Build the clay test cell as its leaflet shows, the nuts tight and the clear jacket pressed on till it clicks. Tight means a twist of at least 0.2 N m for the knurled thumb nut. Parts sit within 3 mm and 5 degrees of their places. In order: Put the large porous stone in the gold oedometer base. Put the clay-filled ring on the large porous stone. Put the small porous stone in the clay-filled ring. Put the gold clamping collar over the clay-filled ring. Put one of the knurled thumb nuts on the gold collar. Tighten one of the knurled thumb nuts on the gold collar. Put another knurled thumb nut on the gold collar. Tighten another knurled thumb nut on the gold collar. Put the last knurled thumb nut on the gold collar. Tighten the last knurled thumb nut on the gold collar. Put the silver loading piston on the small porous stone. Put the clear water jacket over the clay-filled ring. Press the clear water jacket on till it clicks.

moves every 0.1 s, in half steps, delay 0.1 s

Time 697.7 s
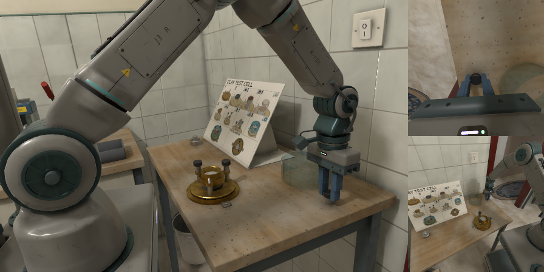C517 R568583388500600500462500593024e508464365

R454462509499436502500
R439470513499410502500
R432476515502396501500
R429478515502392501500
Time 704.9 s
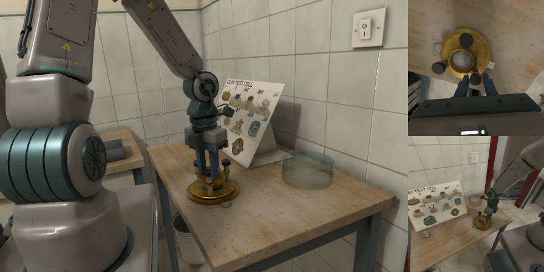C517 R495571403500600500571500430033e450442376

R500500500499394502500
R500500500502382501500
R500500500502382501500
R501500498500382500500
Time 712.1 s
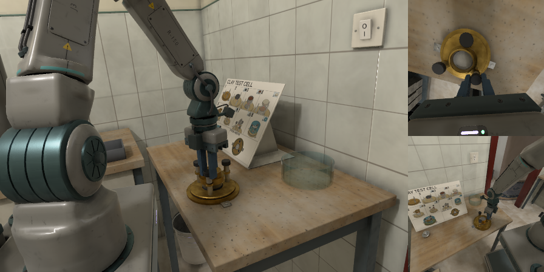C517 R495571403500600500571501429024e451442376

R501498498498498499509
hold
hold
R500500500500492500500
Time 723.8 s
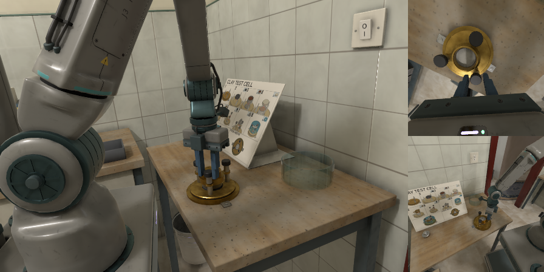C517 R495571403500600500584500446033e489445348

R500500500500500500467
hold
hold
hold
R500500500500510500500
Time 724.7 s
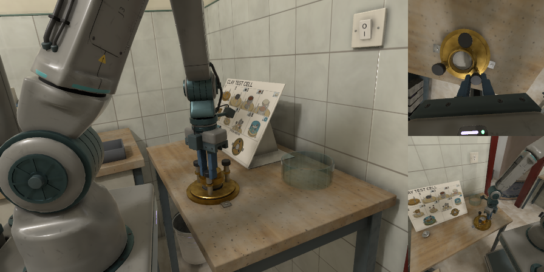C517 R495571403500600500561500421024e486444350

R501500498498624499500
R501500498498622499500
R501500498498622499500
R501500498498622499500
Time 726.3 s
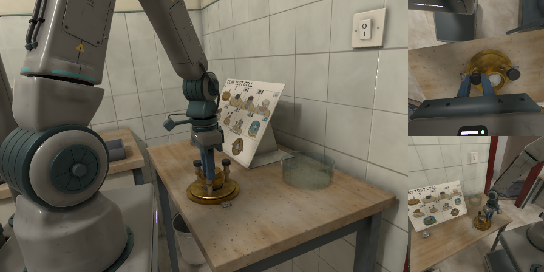C517 R495572404500600501478499598024e465440365

R500498497498622499500
R501498498498622499500e474502523
R501498498498622499500
R501498498498622499500
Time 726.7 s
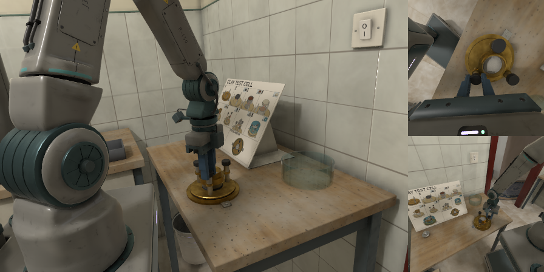C517 R495572403500600501562499578024e460440368

R501498498498624499500
R501498498498624499500
R501498498498622499500
R501498498500618500500
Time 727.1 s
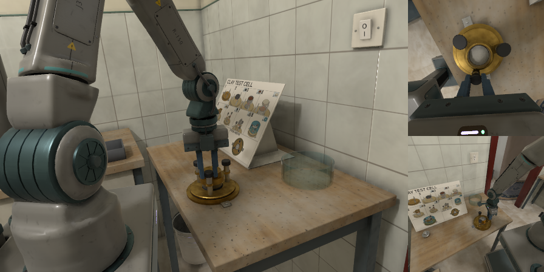C517 R495572403500600500600500500024e455441372

R501498498500600500500
R501498498498574499500
R503498500498542499500
hold
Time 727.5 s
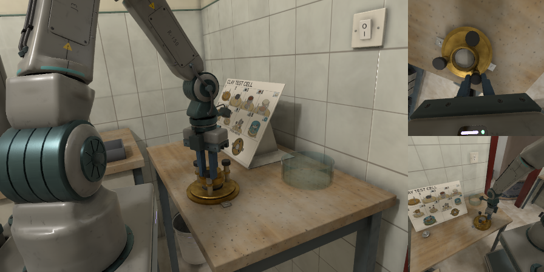C517 R495572403500600500577500436024e451442376

hold
R503498500500504500511
hold
hold
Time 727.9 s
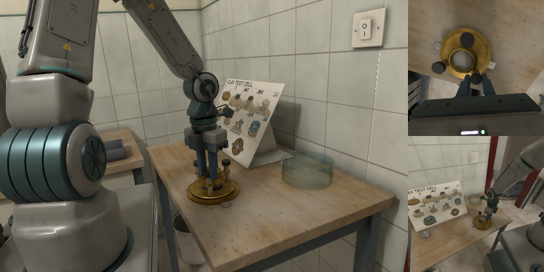C517 R495572403500600500572500430035e450442377

hold
R500498500
R500478503501498498500e482494488
R500458510501496498500e468488479
R495456535501490498500
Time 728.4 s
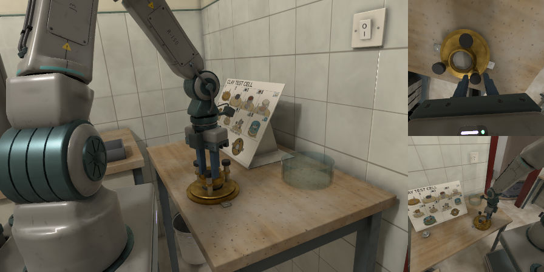C517 R496570404500600500571500430035e449442376

R496468566502482497500
R494486597504476495500
R489500617507470495500
R487506625508468496500
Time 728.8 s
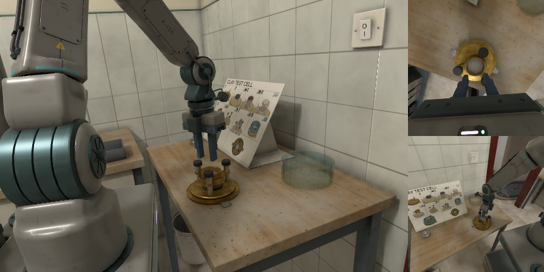C517 R495563413502600502577500437035e444442376

R487508628508468496500
R487508628509468495500
R485510628511468496500
R486510627510468497500
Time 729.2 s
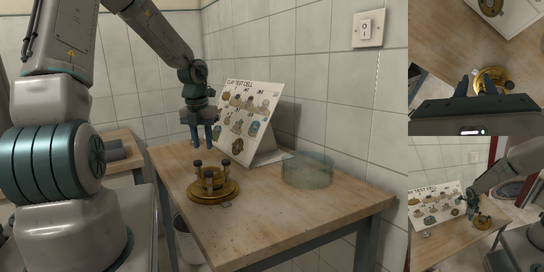C517 R491564443504600508591499459035e443449388

R486510627510468497500
R486510630511468499500
R485510628511468499500
R486510630511468499500
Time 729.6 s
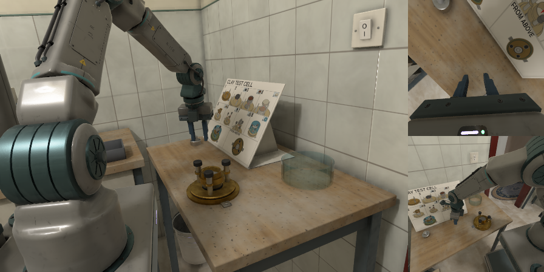C517 R488566469503599515598500481035e445459400

R485508628510468500500
R485508628510468500500
R486510627512468502500
R487514622512468502500
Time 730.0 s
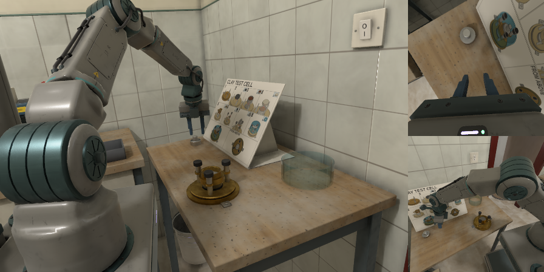C517 R484568496499598522600500504035e449473412

R487516615512470502500
R491524588509478502500
R494528556506486502500
R499520527
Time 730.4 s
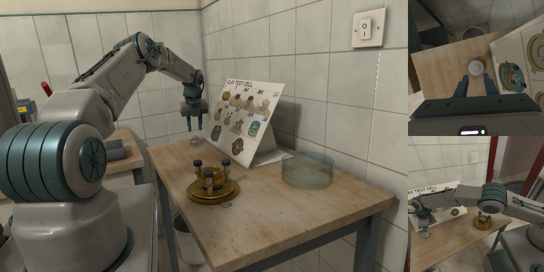C517 R481571519493596527597500524035e456494422

R501508508503498500500
R502500501
hold
hold
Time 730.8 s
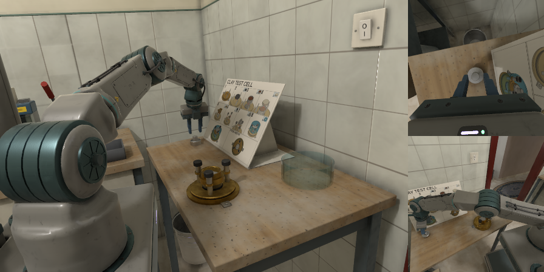C517 R480574523492596528596500527035e458500424

R498516499
R496530499
R496538499
R499534502
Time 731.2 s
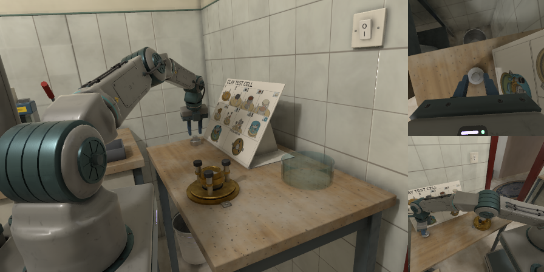C517 R480577523492596528596500527035e458502425

R500522500
hold
hold
hold
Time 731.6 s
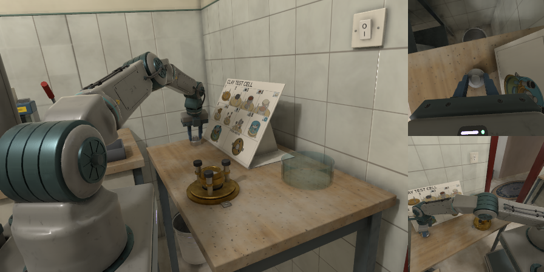C517 R480582523492596528596500527035e458504425

hold
R500500500500500500479
hold
hold
R501500498
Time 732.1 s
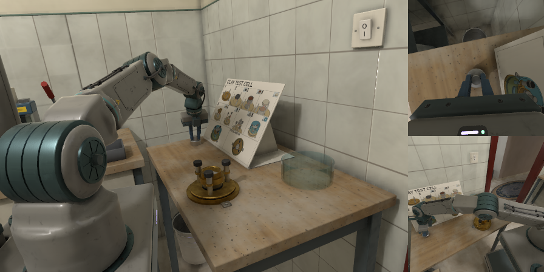C517 R480582523492596528596500527021e458504425

R500496497
R502480488
R503460477500500500490
R510450446
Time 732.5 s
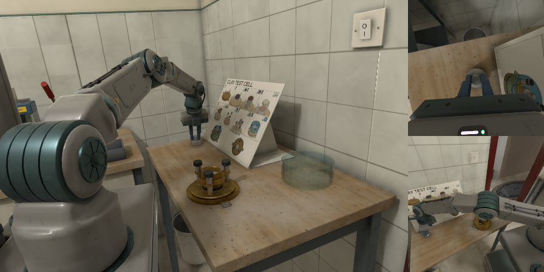C517 R480580522492596528596500527021e457502425

R514456412
R517464386e488378442
R518468378
R518472378
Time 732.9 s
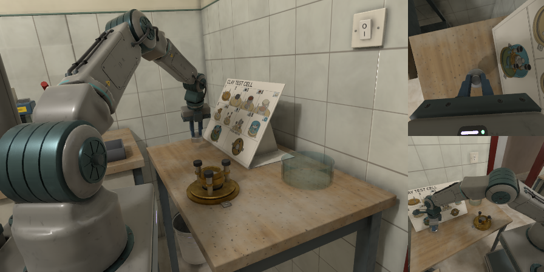C517 R483572503493595529596499527021e455480416

R519472380
R520472378499500502500
R519472380
R519474380
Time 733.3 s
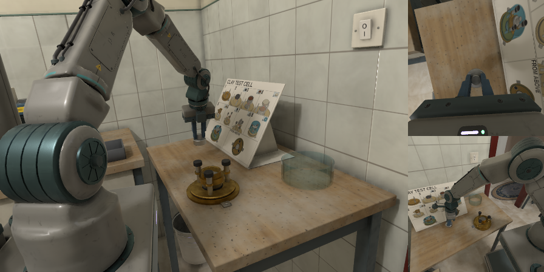C517 R487567478492595529596500527021e456461401

R518474381
R519474380
R521474381
R521474381
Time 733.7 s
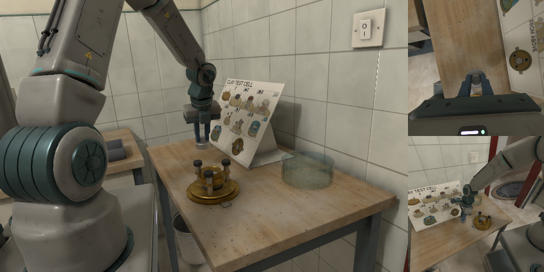C517 R491563456492595529596500527021e459448384

R519474383
R518480381
R517488386
R514502409
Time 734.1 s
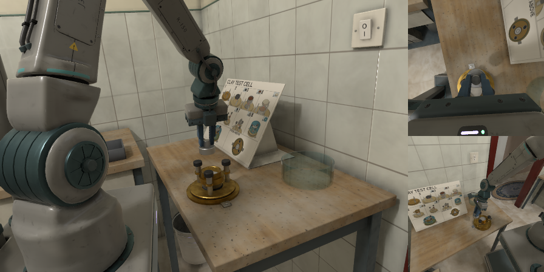C517 R495558428493596529596499527021e459440367

R510516436
R505530465
R501538486
R502526497
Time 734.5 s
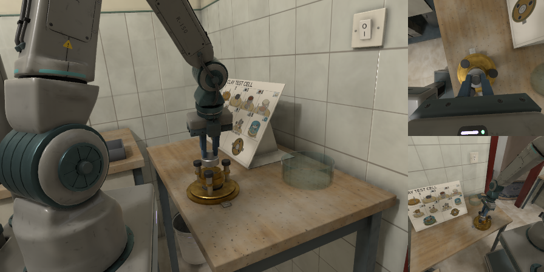C517 R497562416492596528596500527021e460438361

hold
hold
hold
R499500502
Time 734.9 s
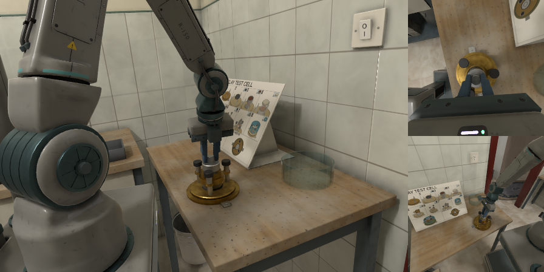C517 R497565416492596528596500527021e462439363

R497504500
R498508499
R500512500
R500512500
